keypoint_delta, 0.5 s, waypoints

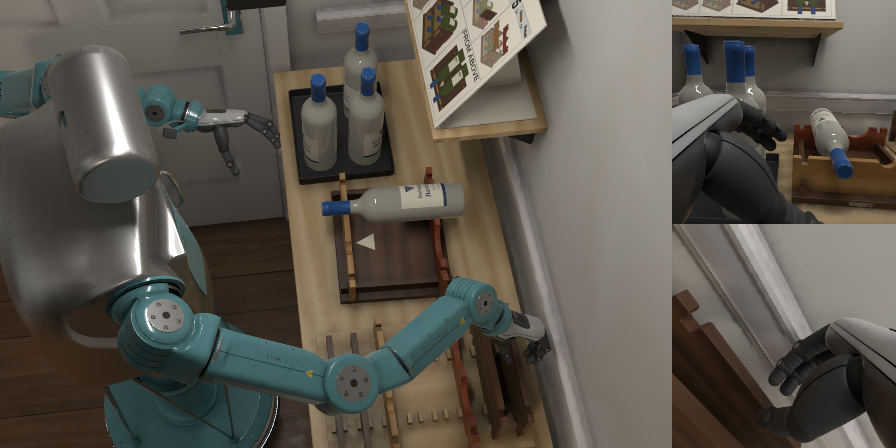R 342 1529 516, 6 94 -34, 99 -2 12, 23, tips 15 28 125, 24 65 125, 7 66 126. L -169 1491 936, 54 63 -56, -83 31 -46, 88, tips 15 5 124, 21 -98 126, 4 -98 125. Base. Camera 1671, 0 89 46, 100 0 0

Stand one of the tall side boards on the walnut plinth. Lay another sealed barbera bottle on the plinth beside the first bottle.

R500500500496499499505499500t500499500i500501500m500500500 L549579638570424468521490552t500500500i500500500m500500500 B500500500
